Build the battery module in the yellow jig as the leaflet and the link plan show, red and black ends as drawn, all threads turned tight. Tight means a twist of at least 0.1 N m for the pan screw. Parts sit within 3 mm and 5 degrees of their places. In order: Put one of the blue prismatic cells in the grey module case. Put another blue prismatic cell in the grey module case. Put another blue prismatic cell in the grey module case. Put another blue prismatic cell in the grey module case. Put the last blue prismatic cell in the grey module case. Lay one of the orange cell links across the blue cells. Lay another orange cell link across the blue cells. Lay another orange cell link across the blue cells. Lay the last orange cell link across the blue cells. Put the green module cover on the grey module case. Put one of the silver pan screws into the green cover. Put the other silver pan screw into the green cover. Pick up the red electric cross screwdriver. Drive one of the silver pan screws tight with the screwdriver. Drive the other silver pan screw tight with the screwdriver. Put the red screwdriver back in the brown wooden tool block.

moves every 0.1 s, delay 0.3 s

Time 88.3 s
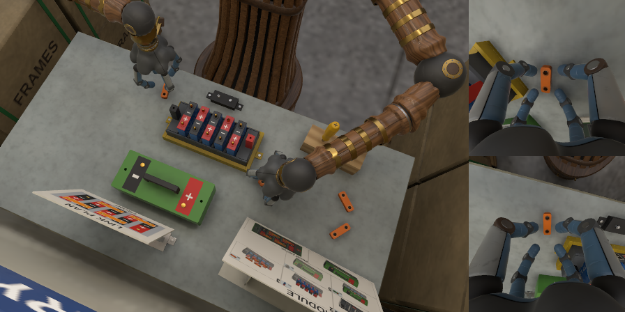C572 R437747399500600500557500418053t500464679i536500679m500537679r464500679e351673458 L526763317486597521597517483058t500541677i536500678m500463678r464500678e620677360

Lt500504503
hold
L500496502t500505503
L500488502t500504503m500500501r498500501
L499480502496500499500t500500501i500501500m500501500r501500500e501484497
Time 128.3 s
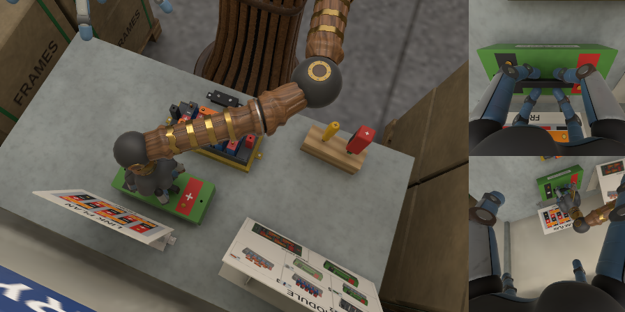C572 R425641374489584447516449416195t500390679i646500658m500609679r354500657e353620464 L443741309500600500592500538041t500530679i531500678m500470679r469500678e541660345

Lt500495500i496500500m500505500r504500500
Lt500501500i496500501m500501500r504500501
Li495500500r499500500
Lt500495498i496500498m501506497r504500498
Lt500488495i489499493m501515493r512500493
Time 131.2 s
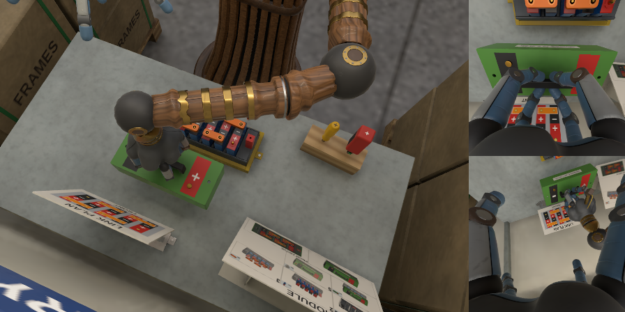C572 R425641374489584447516449416195t500390679i646500658m500609679r354500657e352620464 L452714320500600499592501538022t500521678i520502677m498479678r478498678e555645343

L535483541e530494502
L534489541502500499500e528495503
L532497538e525498503
L523506527i485491492m507522487r518510490e517506501
L512512515e507508500
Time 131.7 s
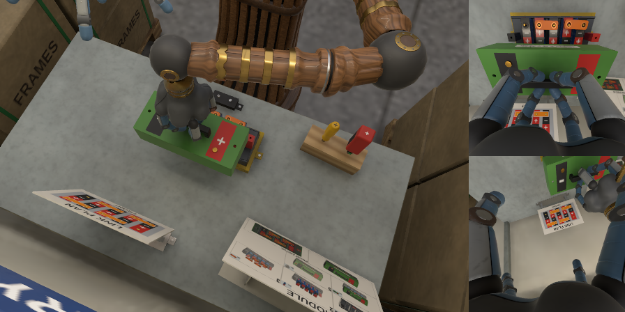C572 R425641374489584447516449416195t500390679i646500658m500609679r354500657e352620464 L470701341499600499592501538022t500521678i520501677m498479678r478498678e575637344

L505510507
hold
hold
Lt500484491i486490492m508522486
L501499501
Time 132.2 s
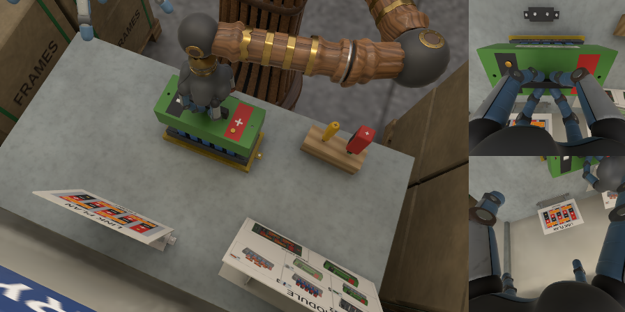C572 R426641373489584447516449416195t500390679i646500658m500609679r354500657e353620464 L480705353500600500592500538022t500521678i521501677m498479678r478498678e584638346

hold
hold
L500500501m509522487r518511490
hold
L501499501
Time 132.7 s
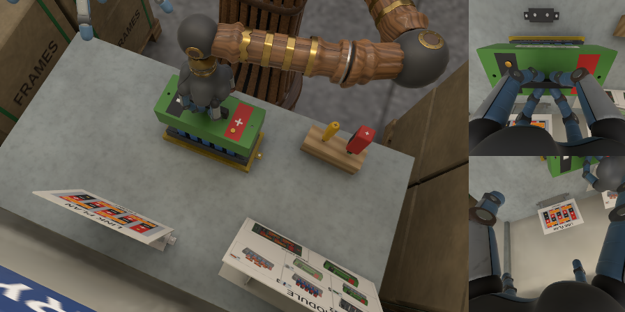C572 R426641374489584447516449416195t500390679i646500658m500609679r354500657e353620464 L480705353500600500592500538022t500521678i521501677m498479678r478498678e584638345

hold
L501499501
L501502501
L501510502500499500500r518512489
L501517502
L501520501
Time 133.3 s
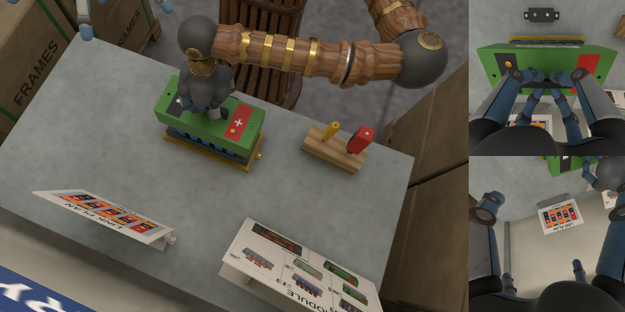C572 R426641374489584447516449416195t500390679i646500658m500609679r354500657e353620464 L480706353500600500592500538022t500521678i521501677m498479678r478498678e584639345

L501520501
L501520501m510523486r517513490e499510499
L501518501
L501517501
L501515501
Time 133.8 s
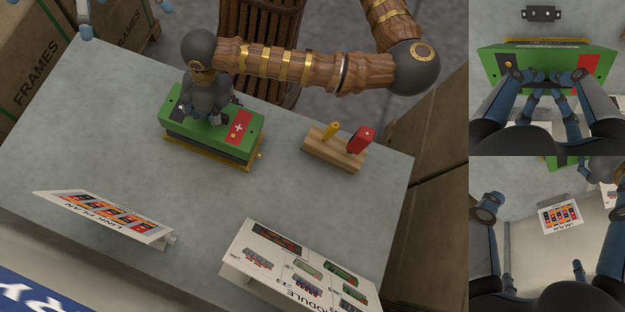C572 R426641373489584447516449416195t500390679i646500658m500609679r354500657e353620464 L480716354500600501592499539022t500521678i521501677m498479678r478498677e584645345

L501512501
L501508501
L501505501
L501505501t500490495i491496496m504514493r511507495
Lt500498499i498499499m501503499r502501499
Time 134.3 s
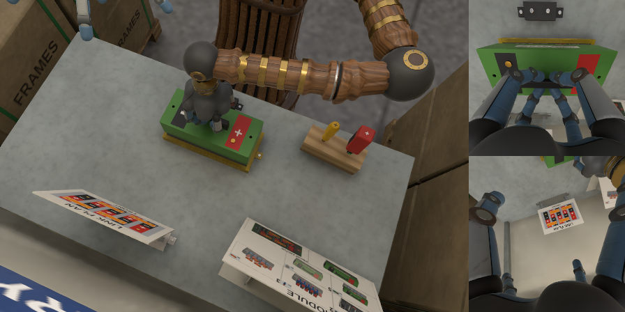C572 R426641373489584447516449416195t500390679i646500658m500609679r354500657e353620464 L480726354500600501592499539022t500521678i521501677m499479678r478499677e584650344

Lt500501500i501500500m500499500r499500500
Lt500502500i502499500m501499500r499500500
Lt500502500i502499500m501498500r498501500
Lt500502500i503499500m501497500r498501500
Lt500508500i509499501m502491500r491502500
Lt500511500i512498501m502489500r489502501
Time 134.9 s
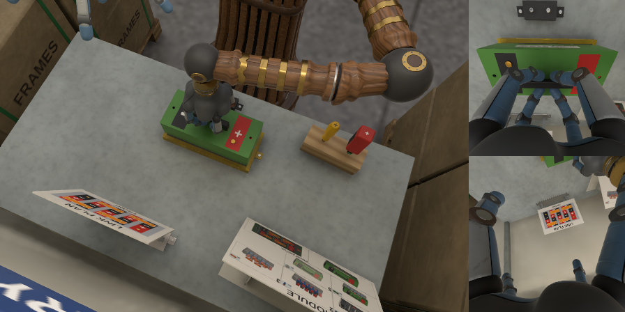C572 R426641374489584447516449416195t500390679i646500658m500609679r354500657e353620464 L480727354500600500592500539026t500523679i522502677m497477679r476497678e584651344

Lt500508500i509499501m502492500r491502501
Lt500503500i504499501m501497500r497501501
Lr501500500
Lt500499500
Li499500500r501500500
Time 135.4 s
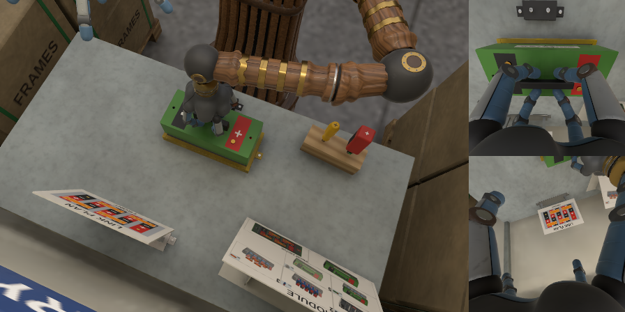C572 R426641374489584447516449416195t500390679i646500658m500609679r354500657e353620464 L480727354500600501592500539046t500533679i533500678m500467678r466500679e584651344

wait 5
L501498501
hold
hold
hold
L501499500500501500500t500496500i496500500m500504500r504500500
L501498500499502500500i495500500r505500500
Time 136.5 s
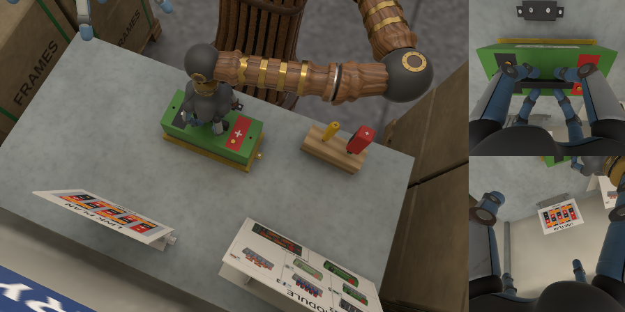C572 R426641374489584447516449416195t500390679i646500658m500609679r354500657e353620464 L480727354500600501592500539046t500533679i533500679m500467678r467500679e584651344

Lt500496500m500504500r505500500
Lt500496500i495500500m500504500r505500500
Lt500496500i495500500m500504500r505500500
Lt500496500i495500500m500504500r505500500
Lt500496500i495500500m500505500r505500500
Lt500495500i499500500m500505500r501500500
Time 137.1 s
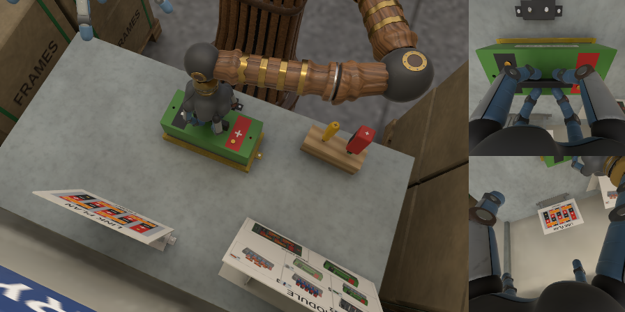C572 R426641374489584447516449416195t500390679i646500658m500609679r354500657e353620464 L480727354500600500593500538037t500528679i528500679m500471679r472500679e584651344

Lt500498499i495500498m500504499r505500498
Lt500493496i487500493m500511494r513501493
Lt500488492i479499488m501519488r521501488
Lt500486492i479499488m501520488r522501487
Li481498489
L500498502i482497490m503517490r520503489
